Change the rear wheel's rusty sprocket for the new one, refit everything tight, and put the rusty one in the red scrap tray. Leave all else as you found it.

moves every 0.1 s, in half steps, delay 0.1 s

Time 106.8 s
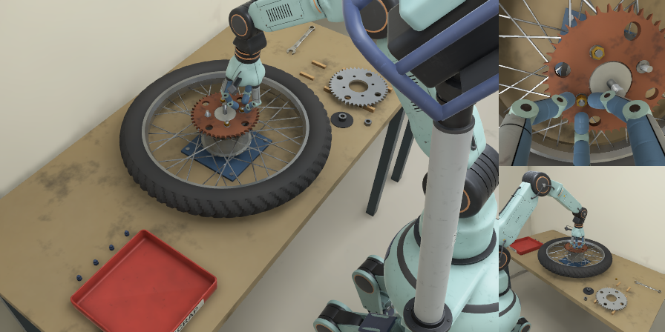C549 R494733506491600499446496584019t500482647i515508646m485508646e557629457

R500500500490614499500
R500502500490614499500
R500500500490614499500
R500500500490614499500
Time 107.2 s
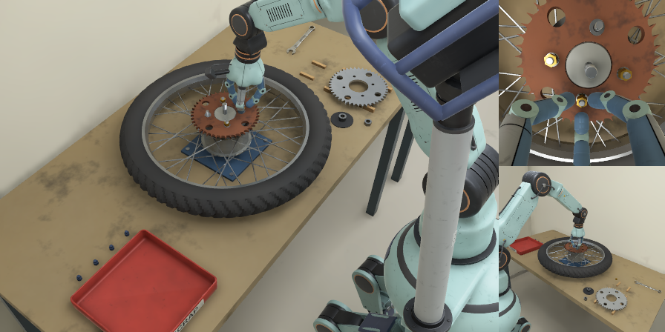C549 R494733506491600499530504595019t500482647i515508646m485508646e557629457

R500500500490614499500
R500500500490612499500
R500500500490614499500
R500500500490616499500
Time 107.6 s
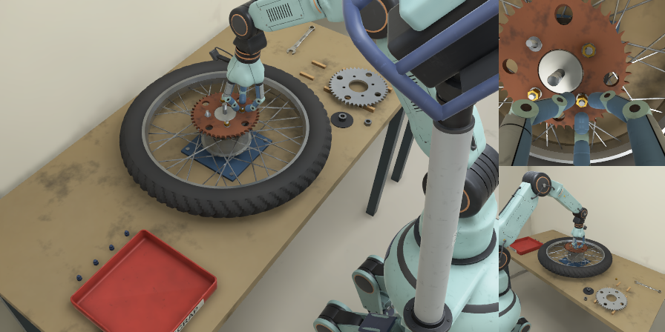C549 R494733506491600499591509539019t500482647i515508646m485508646e557629457

R500500500490608499500
R500508500494566501500
R500516500498524500500
R500514500
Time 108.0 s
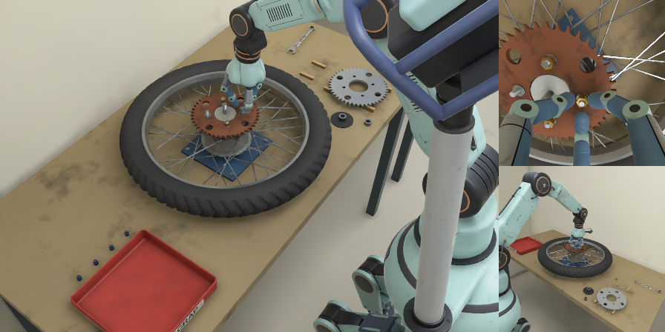C549 R494733506490600499595509469019t500482647i515508646m485508646e557629458

R500510500
hold
hold
Ri501501501
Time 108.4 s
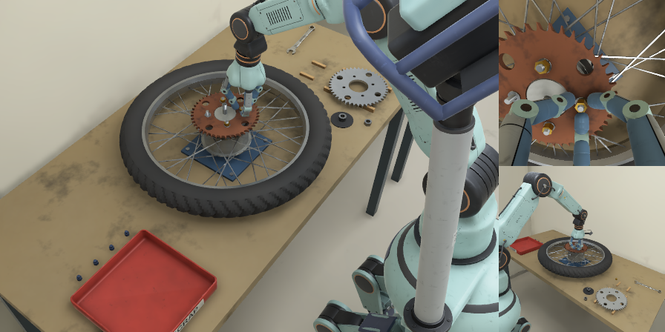C549 R494735506491600499594509467018t500482647i514508646m485508646e557629458

Ri502501501
Rt500506500i497499501m504498501
Ri497498501
Rt500506500m504498500
Rt500501499i496498500m505497499
Rt500500499i496498500m501499499
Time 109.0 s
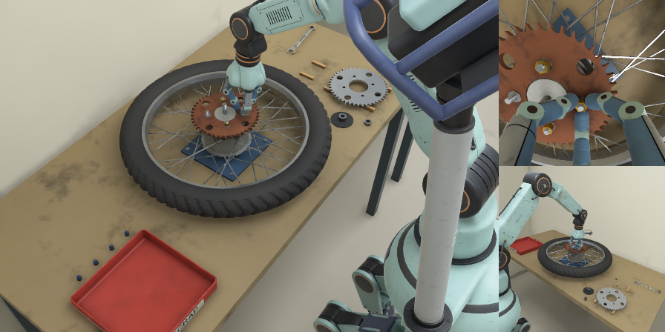C549 R494735506490600499594509467011t500486648i511506647m488507647e557629458

Rt500504498i498499499m503498498
Rt500508497i495497497m507496496
Rt500511496i492495495m511494494
R500502498502492500500
R500502498504450499500
R500502498508408501500i492495495
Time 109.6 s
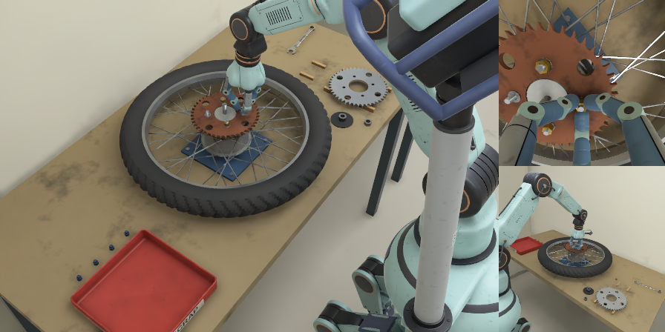C549 R494735506491600499595509469008t500488647i510506646m489506646e557629458

R500502500510390501500
R500502500510386501500
R500502500510386501500
R502502500510384501500
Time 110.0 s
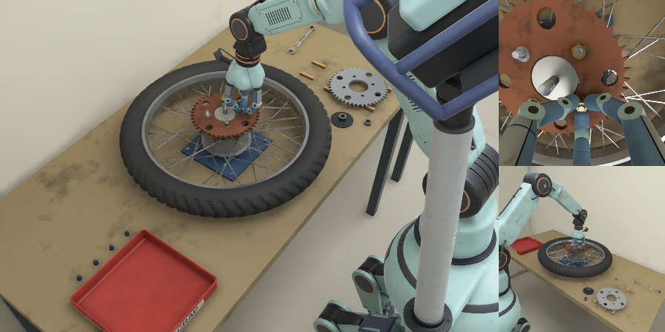C549 R494735506491600499589509544008t500488647i510506646m489506646e556629458

R502502500510384501500
R500502500510386501500
R500502500512386500500
R500502500512386500500i491493495m509495496
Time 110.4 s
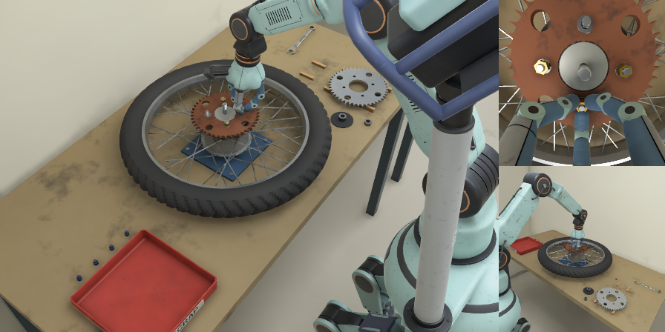C549 R494735506490600499523504597008t500488647i510506646m489506646e556629458

R502502500510384501500
R500502502510386501500
R500502502510386501500
R500502500512384500500
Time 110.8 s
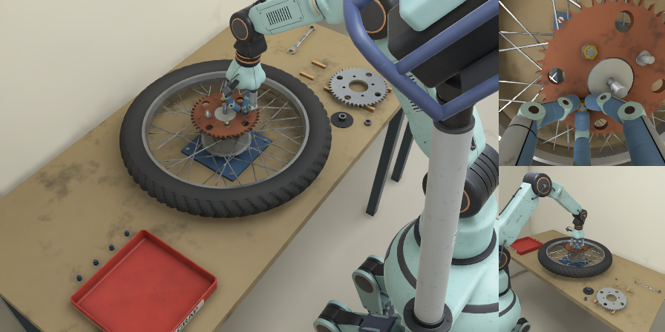C549 R494735506490600499441495581008t500489647i511506647m489507647e557629458

R500502500512386500500
R500502502510386501500
R500502502510386501500
R500502500512384500500
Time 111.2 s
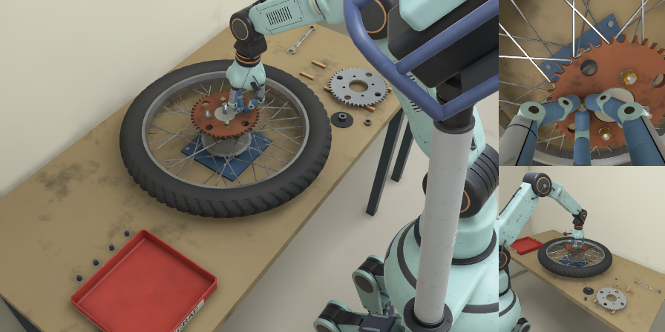C549 R494735506490600499401491507008t500489647i510507647m489507647e557629458

R498502500512384500500t500507497i490492494m510494494
R498502500510384501500
R498502500510386501500
R500502500510386501500
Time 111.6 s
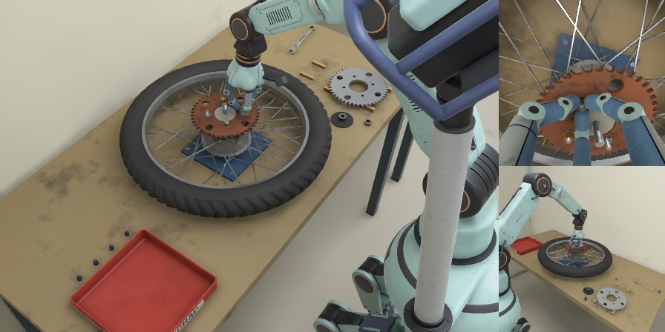C549 R494735506491600499432493427008t500489647i510506646m489507647e557629458

R500502500510386501500
R500502500510394501500
R500502500506432501500
hold
